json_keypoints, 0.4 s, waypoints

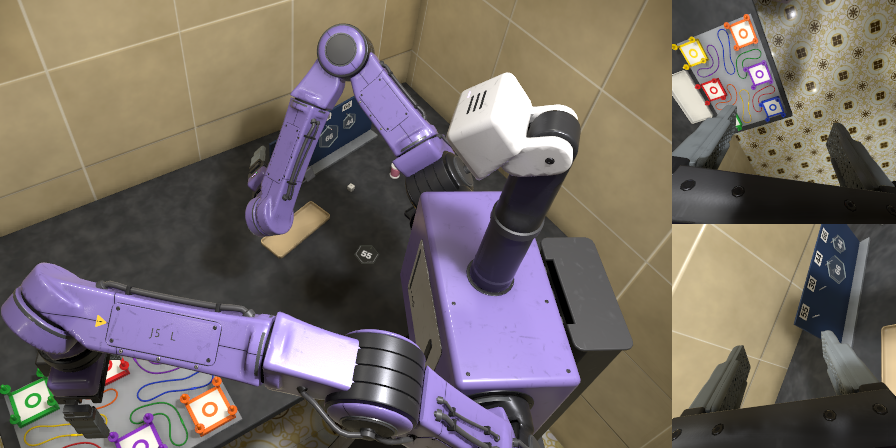R 370 -471 1058, -3 -95 -32, -71 24 -66, 75. L 580 141 1284, 0 0 -100, 0 100 0, 94. Base. Camera 344 472 2049, -8 -61 -78, -100 6 6
{"right": {"points": [373.3, -357.5, 1096.7, 404.0, -482.8, 1089.5, 336.1, -459.6, 1026.9]}, "left": {"points": [580.5, 140.6, 1403.8, 580.5, 197.7, 1283.8, 580.5, 83.7, 1283.8]}, "base": [0.0, 0.0, 0.000]}

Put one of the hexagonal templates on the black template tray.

{"right": {"points": [251.6, -437.4, 977.3, 320.0, -545.2, 996.7, 238.4, -563.0, 950.8]}, "left": {"points": [580.6, 141.0, 1403.9, 580.5, 198.0, 1283.9, 580.6, 84.0, 1283.9]}, "base": [0.1, 0.0, 0.000]}
